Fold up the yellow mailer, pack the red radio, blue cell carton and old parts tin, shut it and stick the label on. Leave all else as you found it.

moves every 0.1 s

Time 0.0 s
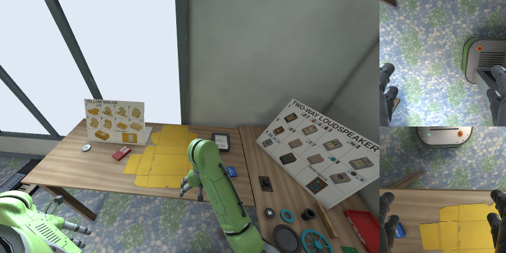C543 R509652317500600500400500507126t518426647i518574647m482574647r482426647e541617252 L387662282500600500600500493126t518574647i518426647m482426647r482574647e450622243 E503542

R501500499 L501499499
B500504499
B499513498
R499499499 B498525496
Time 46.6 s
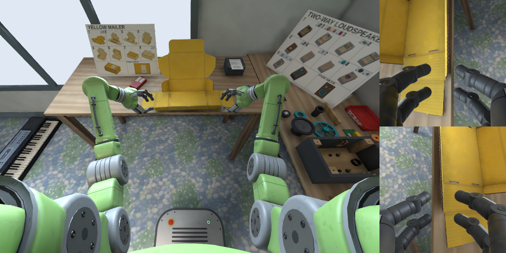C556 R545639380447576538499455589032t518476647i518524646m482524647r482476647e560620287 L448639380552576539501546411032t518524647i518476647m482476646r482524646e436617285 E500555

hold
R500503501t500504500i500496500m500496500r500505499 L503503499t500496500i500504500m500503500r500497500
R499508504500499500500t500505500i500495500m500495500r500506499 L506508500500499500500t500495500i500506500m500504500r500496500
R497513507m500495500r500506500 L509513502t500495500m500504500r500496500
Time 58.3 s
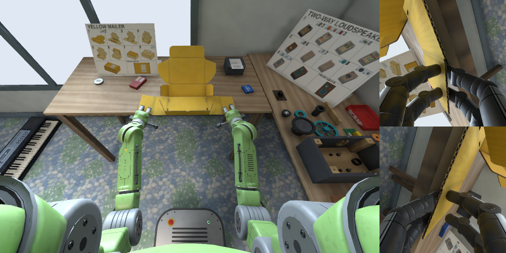C555 R553655384499545589453421539004t518492647i518512647m482511646r482483650e548642253 L439655382498544590454579460000t518504645i518491646m482494645r482507646e448638250 E500555

R491476503505483466500t500510496i500488495m500490496r500518492 L508479499501516533500
R489478499504486471500t500522488i500470483m500472485r500532481 L511479499501513529500t500472479i500545464m500541467r500457465
R486477497504488476500t501531479i500456468m500460471r500544466 L515478499501512525500m500541468r500458467
R482478497504489477500t501532477i500455465m500462470r500544464 L519478499501512523500
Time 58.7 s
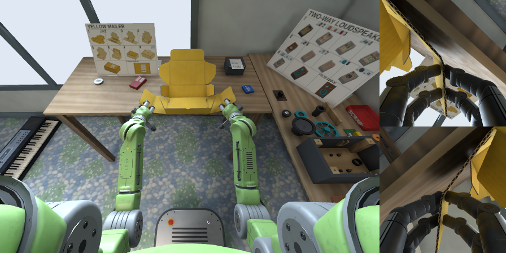C556 R549645385498540592416449521000t518496646i518508646m482505644r482492646e548642253 L443645382496540592417551475000t518505645i518492646m482495644r482507645e448637249 E500555

R478481498504490477500t500532476i500457467m500463471r500543465 L522480500501511523500t500470479i500543466
R475484500503490476500i500458467r500543466 L525484503501511523500
R475487503502490476500m500464472r500542467 L527487506500511523500
R474490506501490477500 L529491509498511522500t500469477m500540469r500459468
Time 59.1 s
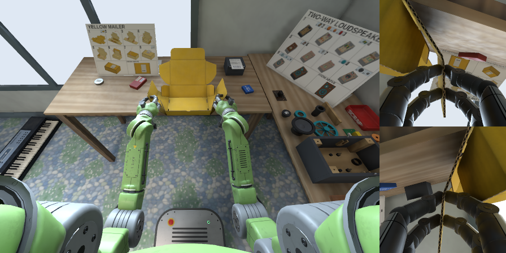C555 R539636386499535594402482506000t518496646i518508646m482505643r482493645e546641256 L453636384496533594402518490000t518505646i518493646m482495644r482506645e449637252 E500555

R473494508500491478500 L529495511496510522500
R474497509499492479500 L527499513496509521500
R476500510498492480500 L526502514496509520500m500540470r500460470
R478501511498492482500m500462472r500541469 L525505514495508518500
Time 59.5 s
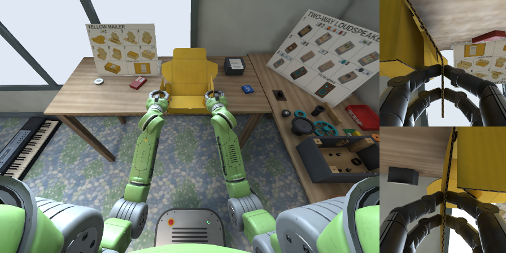C555 R529633390499534594401515494000t518496646i518508646m482505644r482493645e544640261 L464632389498533595401484503000t518505646i518493646m482494644r482506644e451636258 E500555

R480502511499493484500 L522507514495507516500
R482502511499495486500 L519509514496506514500
R484503510499496488500 L515510513496505511500
R491502510499497493500i500457465m500461470r500540470 L508510512496503506500t501469477i500542464m500541469r500461472
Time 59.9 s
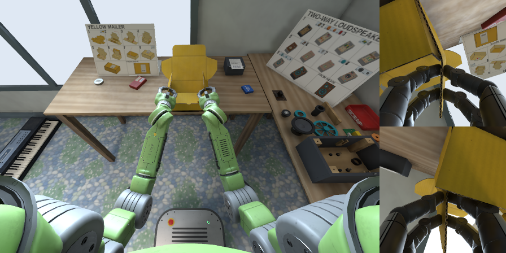C555 R521633395499535594408537486000t518496645i518508646m482506644r482494645e540639266 L472632394499533595408463512000t518505646i518493646m482494644r482505644e454635264 E500555

R498501509499500500500 L501508511496500499500
R509499507499505512500 L490506509496495487500
R520499506499509524500 L479506507496490475500
R529501504498513534500 L470510504496486465500
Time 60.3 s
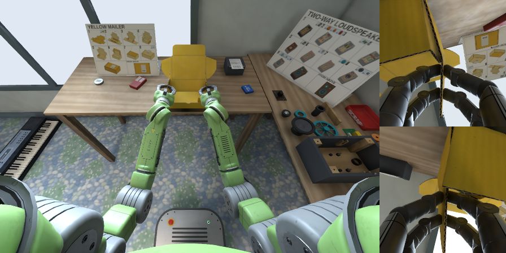C555 R525633398499534594402520492000t518497645i518508646m482506644r482494645e541638269 L468631398500532595402479507000t518505645i518493646m482494645r482505644e453634267 E500555

R534505502498515541500 L464515502497484458500
R535511501498516543500t500532476r500539471 L464520502497483456500i500543463r500462473
R534516501497516542500 L467523502497483456500
R528518501497514538500 L473522501497485461500
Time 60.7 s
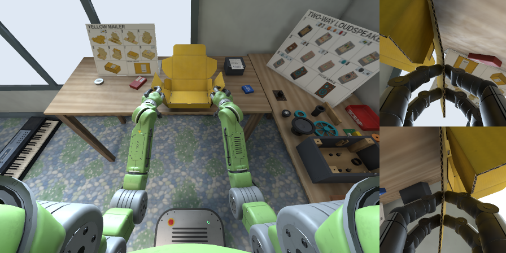C555 R540636399499534594410458514000t518496646i518508646m482505643r482493645e546639267 L453636398499533594410541485000t518505646i518493646m482494644r482506645e450635265 E500555

R521518501498512530500 L480519500498488469500
R511512500498507517500 L489512499498493481500m500540470r500460471
L496505499
hold
